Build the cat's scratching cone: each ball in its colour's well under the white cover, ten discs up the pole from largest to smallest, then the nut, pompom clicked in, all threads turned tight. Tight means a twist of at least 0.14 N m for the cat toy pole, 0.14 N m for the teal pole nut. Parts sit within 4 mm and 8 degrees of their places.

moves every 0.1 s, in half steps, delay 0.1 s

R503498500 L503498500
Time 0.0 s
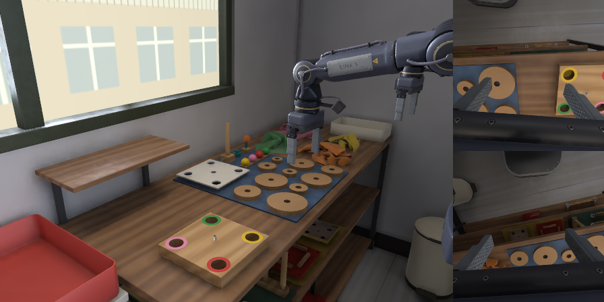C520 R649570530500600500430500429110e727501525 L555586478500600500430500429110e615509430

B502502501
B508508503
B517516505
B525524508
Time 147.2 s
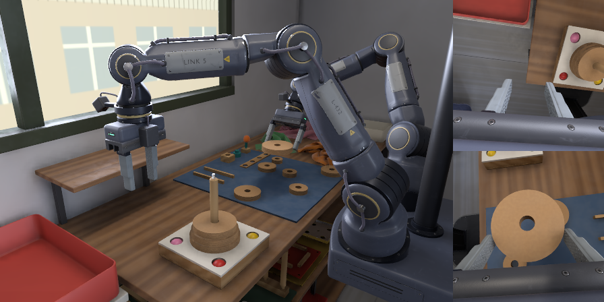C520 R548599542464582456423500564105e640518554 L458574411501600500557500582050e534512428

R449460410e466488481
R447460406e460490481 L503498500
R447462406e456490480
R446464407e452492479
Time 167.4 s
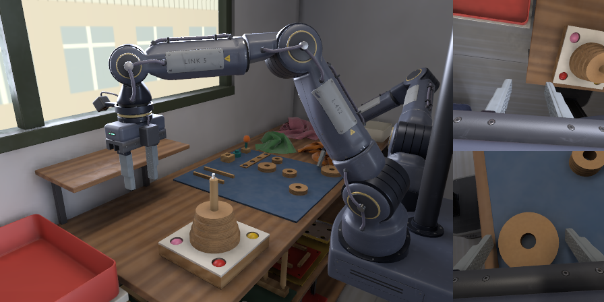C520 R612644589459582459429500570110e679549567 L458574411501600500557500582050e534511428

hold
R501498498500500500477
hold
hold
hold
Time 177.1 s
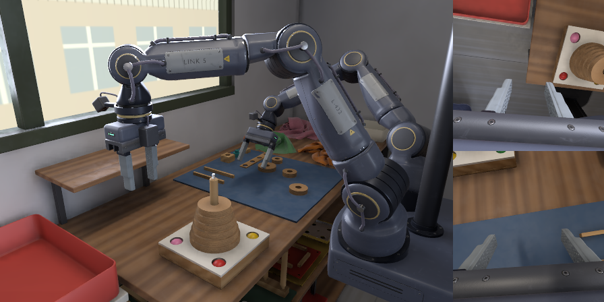C520 R524618547462582457425500566098e616533563 L458574411501600500557500582050e534511428

R539534601
R539536601500498500500
R541538599
R539538595
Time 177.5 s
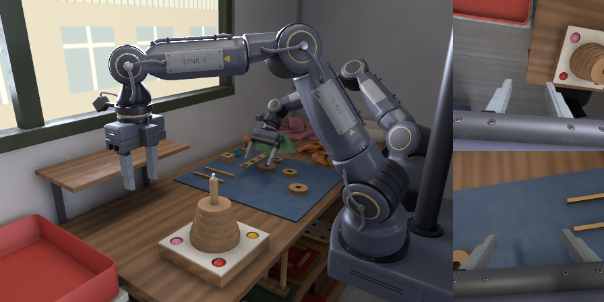C520 R532625568462582456424500565098e620542570 L458574411501600500557500582050e534511428

R540540597500498500500
R540540597
R539538592e500564524
R532532579e496560520
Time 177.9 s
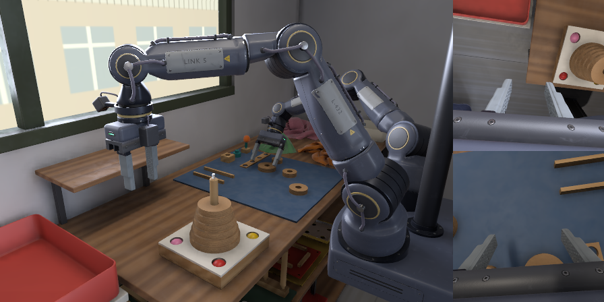C520 R540633588463582456423500564098e622552576 L458574411501600500557500582050e534511428

R524524558502498501500e495548512
R513512530
R506502511
R503498500501500498500
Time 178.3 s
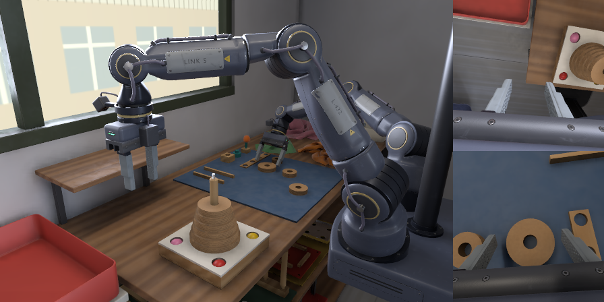C520 R545639601463582456423500564098e622562579 L458574411501600500557500582050e534512428

R501498498
R500500497
R500510497
R500522497
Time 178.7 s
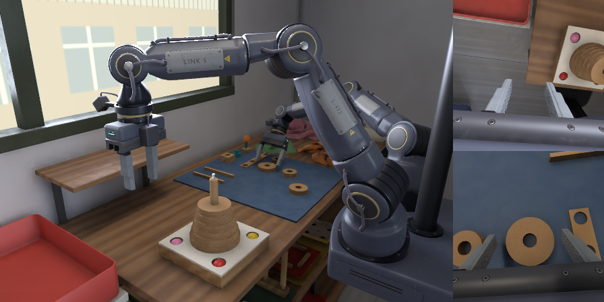C520 R545639601464582456423500564098e621561578 L458574411501600500557500582050e534512428

R500528500
R500526500
R501516498
R501504498
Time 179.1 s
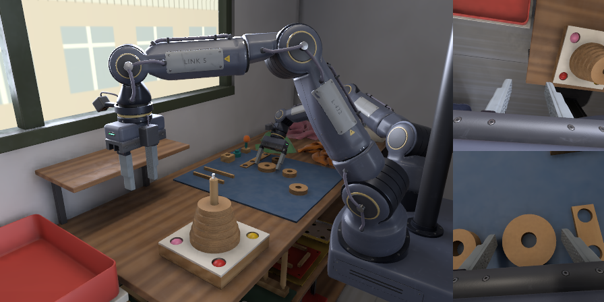C520 R545644601464582456423500564098e620565579 L458574411501600500557500582050e534512428

hold
R501498498500500500478
hold
hold
hold
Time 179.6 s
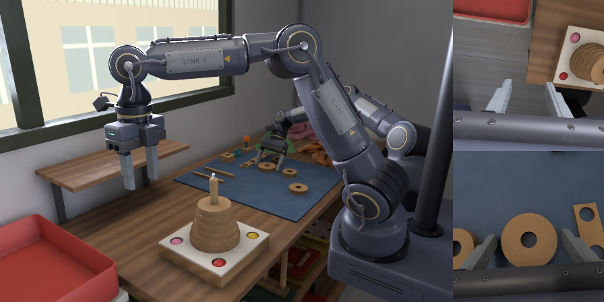C520 R545645601464582456423500564097e620565579 L458574411501600500557500582050e534512428

hold
hold
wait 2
R501480498
R500462494
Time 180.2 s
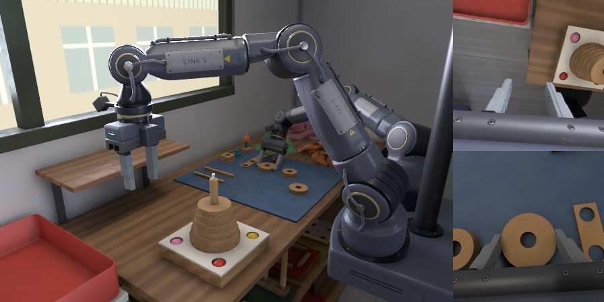C520 R545645601464582456423500564078e620565579 L458574411501600500557500582050e534512428

R491452474
R482456447
R472454422
R468454409
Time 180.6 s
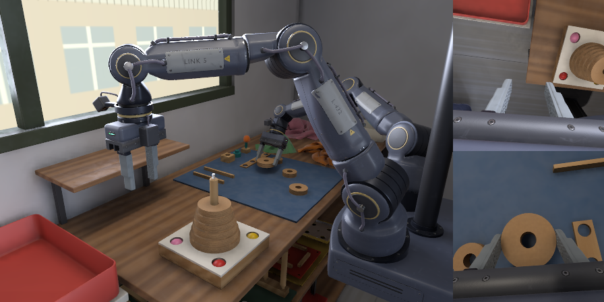C520 R542636594464582456423500564078e621558577 L458574411501600500557500582050e534512428

R466454402e500446479
R465452397e498450477
R465452397
R466452399
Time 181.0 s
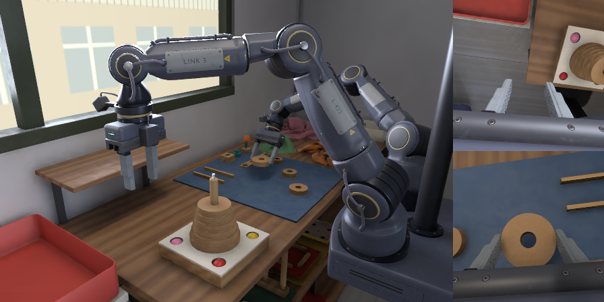C520 R535627574464582456423500564078e622546573 L458574411501600500557500582050e534511428

R466454402
R466454402
R466456402
R466454402
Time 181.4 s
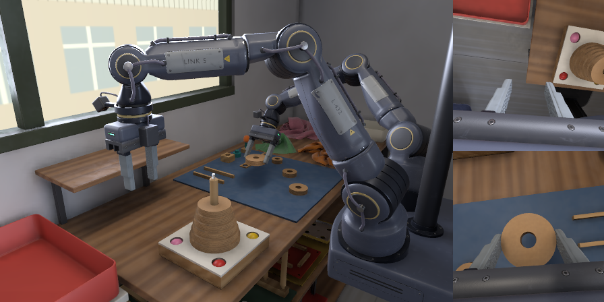C520 R528618554464582456423500564078e619536566 L458574411501600500557500582050e534511428

R465454400
R466454402e476474466
R468454400e476476466
R468452400
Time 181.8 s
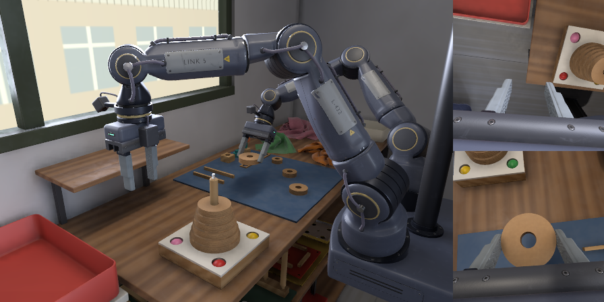C520 R520609534464582456423500564078e614528559 L458574411501600500557500582050e534512428

R469454401
R466452399
R466452402
R468454403
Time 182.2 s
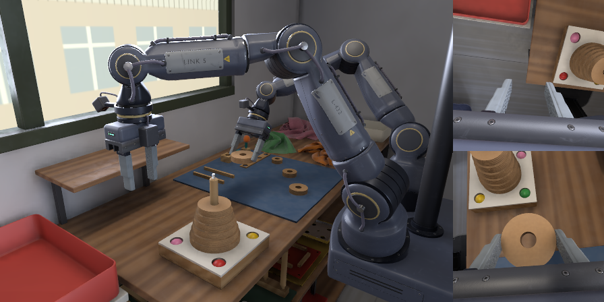C520 R513599513464582456423500564078e608523550 L458574411501600500557500582050e534512428

R469454399
R468454397e463490451
R468456400
R468460400
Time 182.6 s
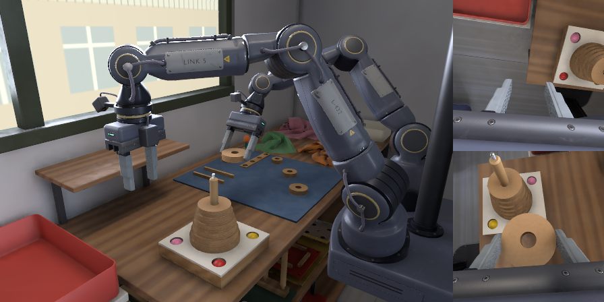C520 R506590493464582456423500564078e601519539 L458574411501600500557500582050e534512428

R466464399
R466468399
R466482399
R467496404
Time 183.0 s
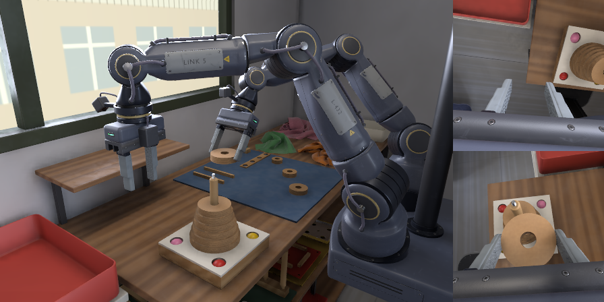C520 R498584472464582456423500563078e592519527 L458574411501600500557500582050e534512428

R472510420e457520452
R479514439e467520465
R491510468
R498502490
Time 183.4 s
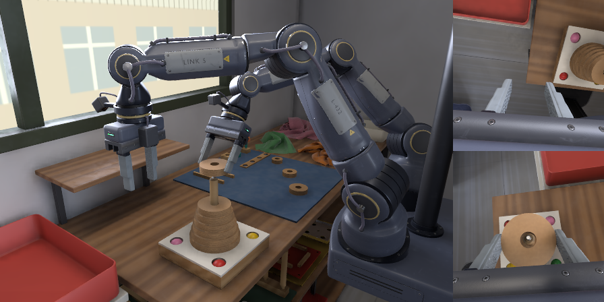C520 R492586457464582456423500564078e584522516 L458574411501600500557500582050e534511428

hold
hold
R503510500
R503524500
R502534501
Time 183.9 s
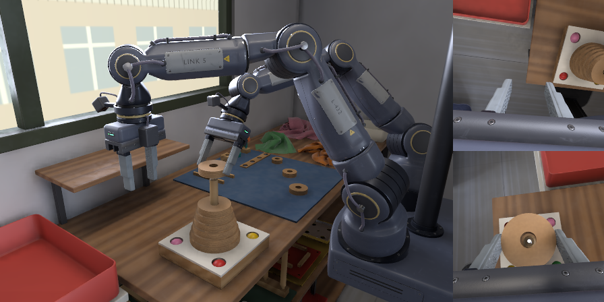C520 R492586456464582456423500564078e583523515 L458574411501600500557500582050e534511428

R502534501
R504548501
R504564501
R503566503
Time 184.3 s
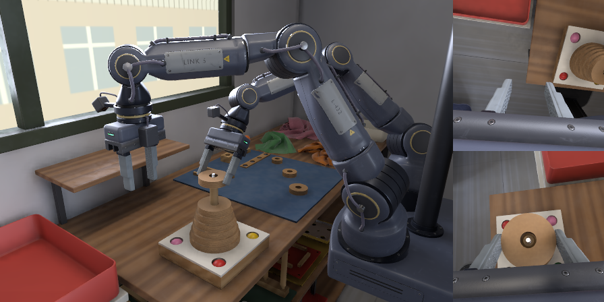C520 R492595456464582456423500563078e581525516 L458574411501600500557500582050e534511428

R502558501
R503542500
R504528498
R504512501
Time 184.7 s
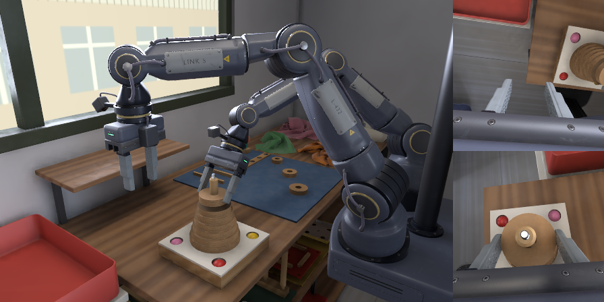C520 R492607456464582456423500563078e578529516 L458574411501600500557500582050e534511428

hold
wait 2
R503498500500500500518
hold
hold
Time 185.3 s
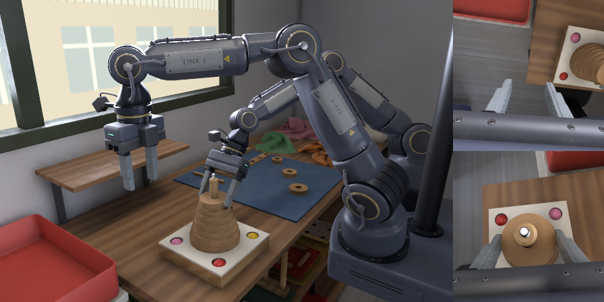C520 R492609456464582456423500564078e577529516 L458574411501600500557500582050e534511428

hold
hold
hold
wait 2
R515488516
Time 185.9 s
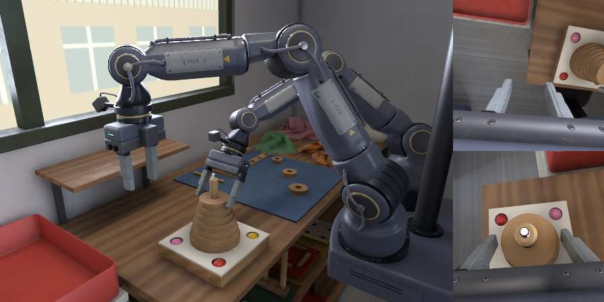C520 R492609456464582456423500564096e577529516 L458574411501600500557500582050e534511428

R528480532
R541484547e533480545
R550498555500500500492
R560512565
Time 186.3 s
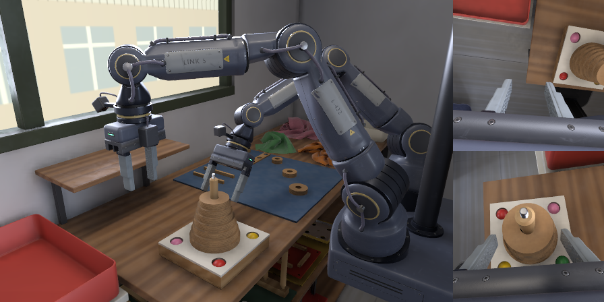C520 R497606462464582456423500564096e582526521 L458574411501600500557499582050e534511428

R568520578
R574526583
R574526583
R574528583e554500569
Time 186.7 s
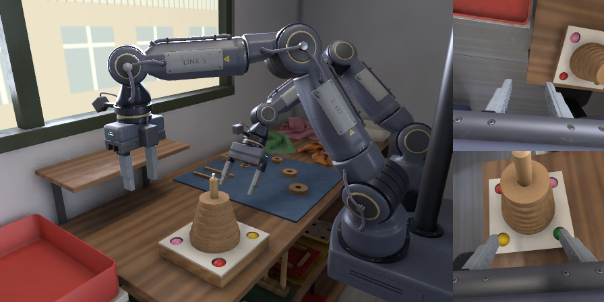C520 R509610476463582456423500564088e591522533 L458574411501600500557499582050e534511428

R574530583e557506568
R572532582e558510564
R571534580e558512559
R572534582e559514557
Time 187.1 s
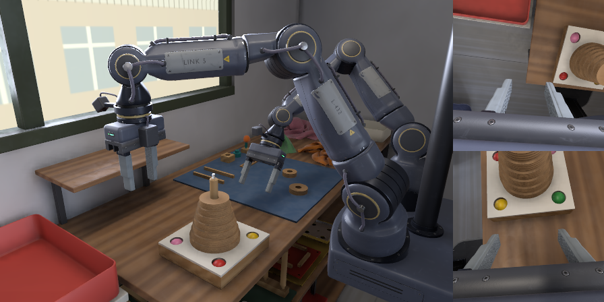C520 R524616493463582456423500564088e603523546 L458574411501600500557499582050e534512428

R572536582e562518557
R571536583
R571536583
R571534583
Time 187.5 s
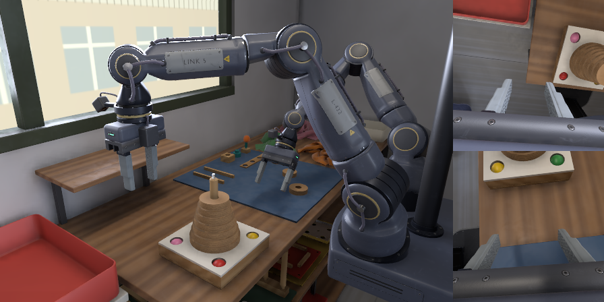C520 R538624510463582456423500564088e616526557 L458574411501600500557499582050e534512428

R569534579
R571534580
R569532579e572530533
R571532583
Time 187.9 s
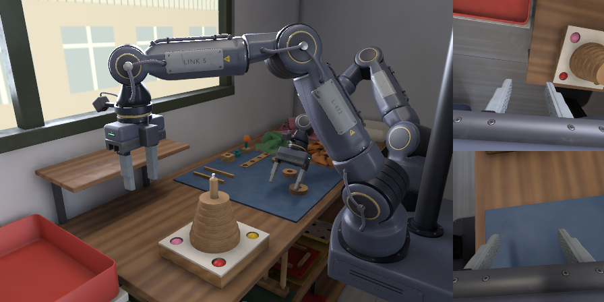C520 R552631526464582456423500564088e631530565 L458574411501600500557499582050e534512428

R569532579
R558526567
R543520548
R524510527
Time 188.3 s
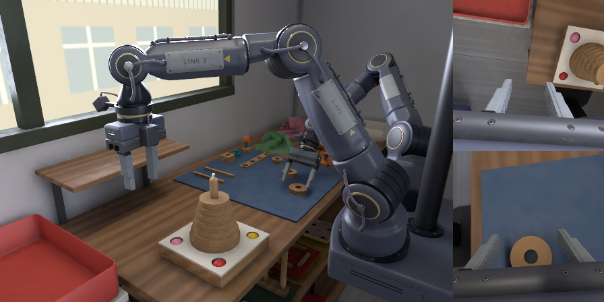C520 R566637542464582456423500564088e645536570 L458574411501600500557500582050e534512428

hold
hold
hold
hold
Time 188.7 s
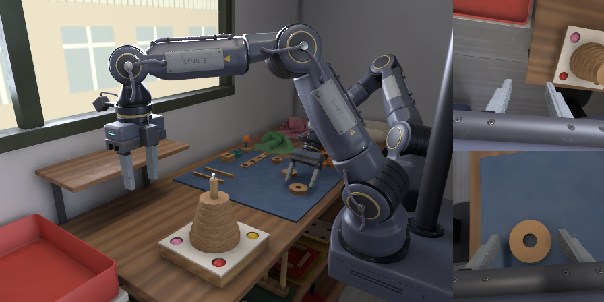C520 R569639546464582456423500564088e647537570 L458574411501600500557500582050e534512428

hold
hold
R500500500
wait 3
R501510498
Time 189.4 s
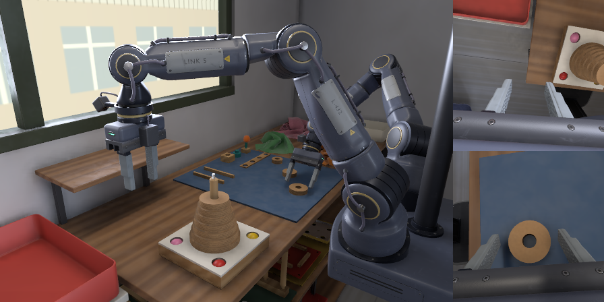C520 R568639546464582456423500564088e647537570 L458574411501600500557500582050e534512428

R501522498
R500530497
R501526498
R501516498
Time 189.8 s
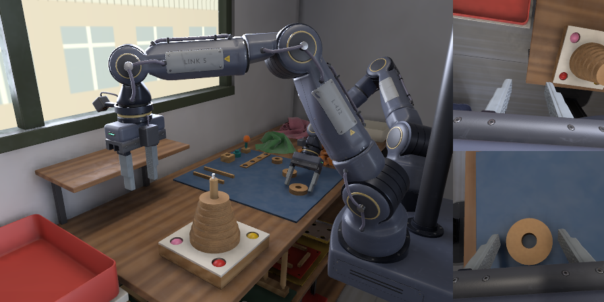C520 R568643546464582456423500564088e645539572 L458574411501600500557500582050e534512428

hold
hold
R501498498500500500479
hold
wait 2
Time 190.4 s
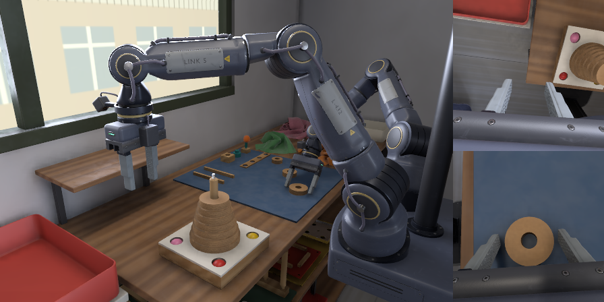C520 R568645546464582456423500564087e645541573 L458574411501600500557500582050e534512428

hold
hold
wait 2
R501480498
R498460496
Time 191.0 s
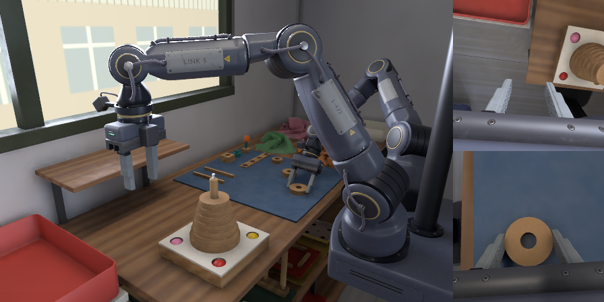C520 R568645546464582456423500564069e645541573 L458574411501600500557500582050e534512428

R484450478e500470482
R466448457
R449444437
R440440429
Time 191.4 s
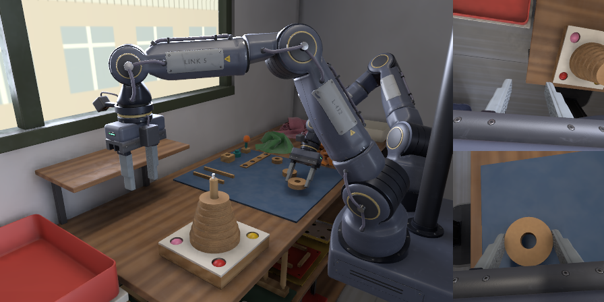C520 R565636541464582456423500564069e644535569 L458574411501600500557500582050e534512428

R438440422
R438440422
R438440422e451470468
R438440422e451474468
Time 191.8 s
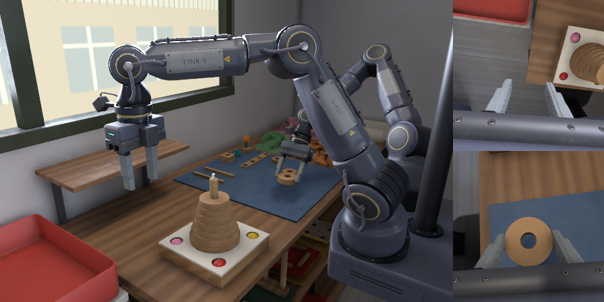C520 R552624526464582456423500564069e633526562 L458574411501600500557500582050e534512428

R440440423e451474465
R437440423e449474461
R437440423e451478459
R437440423e449482458
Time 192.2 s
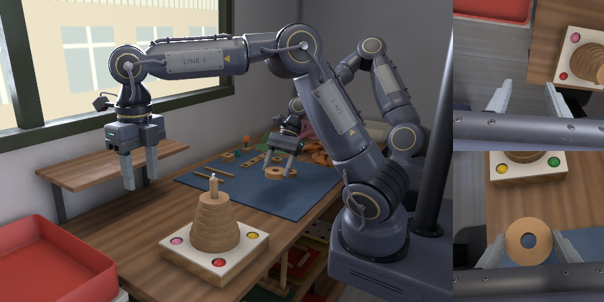C520 R539612511464582456423500564069e623521555 L458574411501600500557500582050e534511428

R437438423e450484457
R440440423e450488457
R440440423e450492457
R438440425
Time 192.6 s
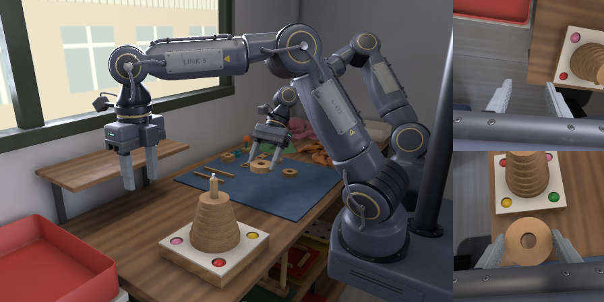C520 R526600495464582456423500564069e613517545 L458574411501600500557500582050e534511428

R438440425
R437440423
R435444422
R432452419
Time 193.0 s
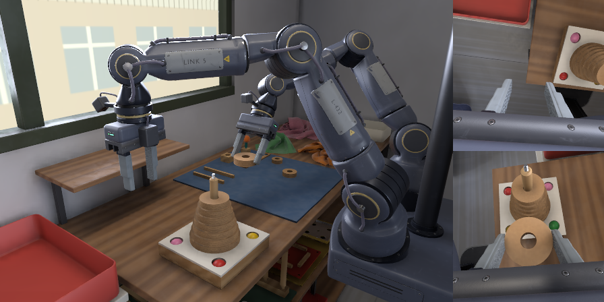C520 R512588479464582456423501564069e602516535 L458574411501600500557500582050e534511428

R434478418e431524442
R434500421e430534444
R443516432e437536448
R460520452e455528460
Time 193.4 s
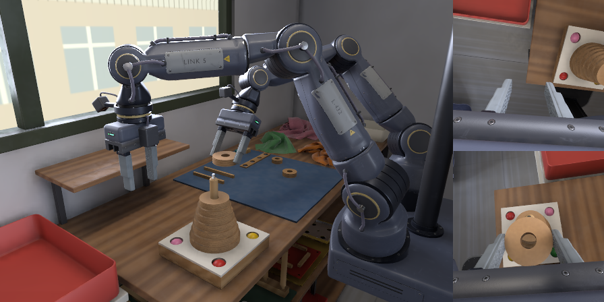C520 R498583462465582456423501563069e588520523 L458574411501600500557500582050e534511428

R480516474e476518479
R494506492e490508494
hold
hold
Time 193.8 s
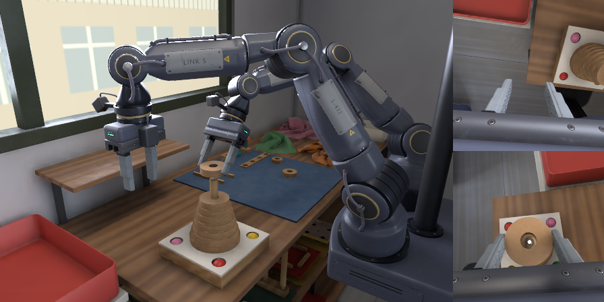C520 R492586456464582456423500564069e582524517 L458574411501600500557500582050e534511428

hold
hold
R504498501
hold
hold
R504498501
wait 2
R502514501
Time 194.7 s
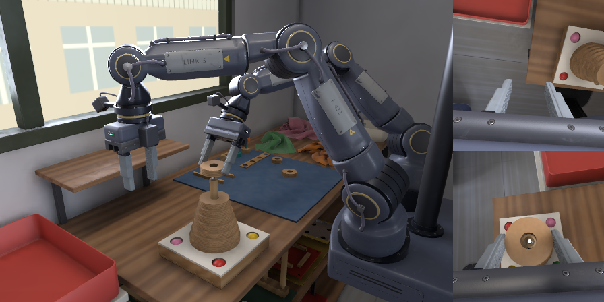C520 R492586456464582456423500564069e582524518 L458574411501600500557500582050e534511428

R502528501
R502540501
R503542500
R503552500
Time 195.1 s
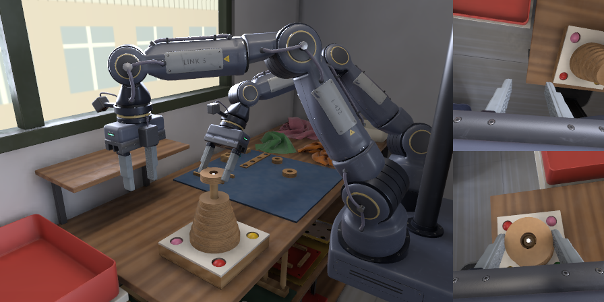C520 R492592456464582456423500564069e581525518 L458574411501600500557500582050e534511428

R504560501
R503550503
R504532501
R503514500
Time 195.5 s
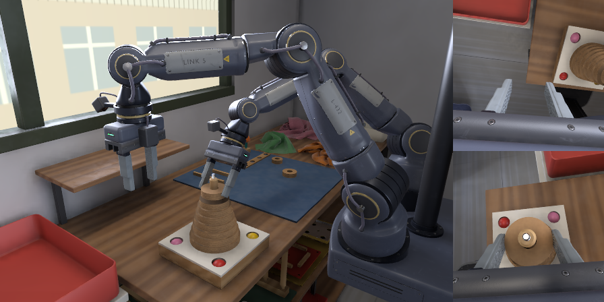C520 R492603456464582456423500564069e578529518 L458574411501600500557500582050e534511428

hold
R503498500
hold
R503498500502500501517
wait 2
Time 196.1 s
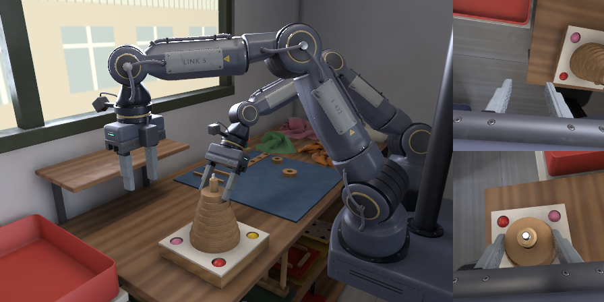C520 R492604456464582456423500564069e578529518 L458574411501600500557500582050e534511428

hold
hold
hold
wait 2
R517488517
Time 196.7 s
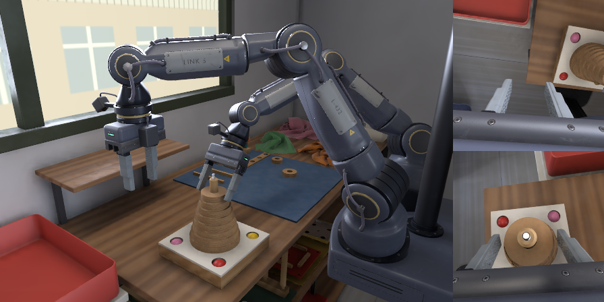C520 R492604456463582456423500564086e578529518 L458574411501600500557500582050e534511428

R531480535e527484536
R542482555
R549496569498500499492
R554506584
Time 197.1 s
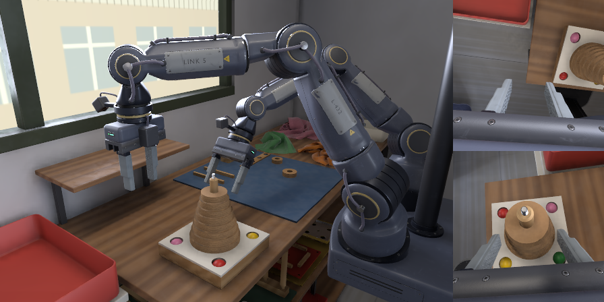C520 R498602464463582456423499564086e583526524 L458574411501600500557499582050e534511428

R560512595500500500500
R563516598
R563520598e560502571
R562522599
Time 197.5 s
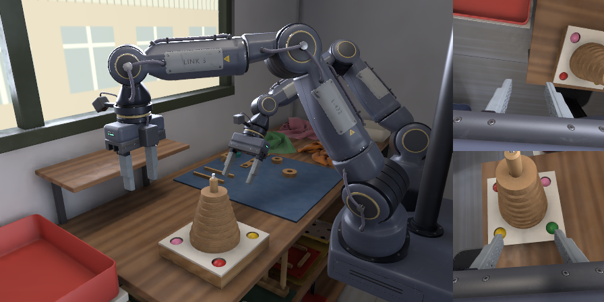C520 R510604483463582456423499564078e594523537 L458574411501600500557499582050e534511428

R561526601
R561526601
R560528598
R562532599e562520557
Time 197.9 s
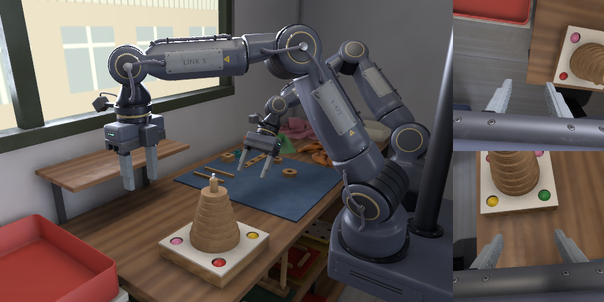C520 R522610503463582456423500564078e607524550 L458574411501600500557499582050e534512428

R559532597
R558534598
R558536598
R556536597
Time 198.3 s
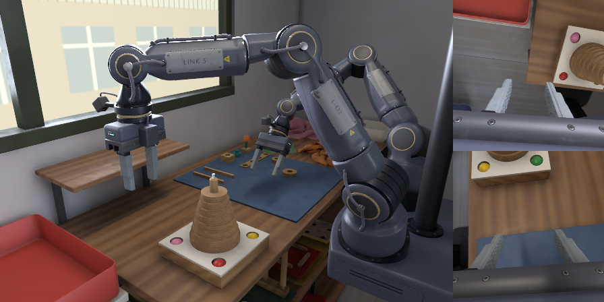C520 R534617524463582456423500564078e620528560 L458574411501600500557499582050e534512428

R556534597e555532537
R558536598
R556536597
R556534594
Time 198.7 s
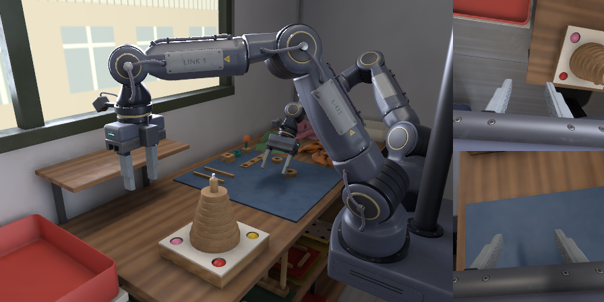C520 R545624544463582456423500564078e632533568 L458574411501600500557500582050e534512428

R556534597
R553534597e539538526
R555534598e536544526
R555534598
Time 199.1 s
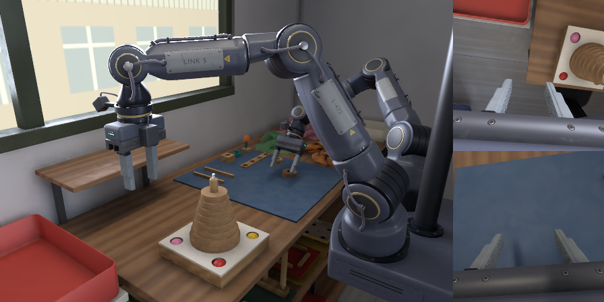C520 R556631564463582456423500564078e641540572 L458574411501600500557500582050e534512428

R552532596
R544526581
R534520562
R521512534
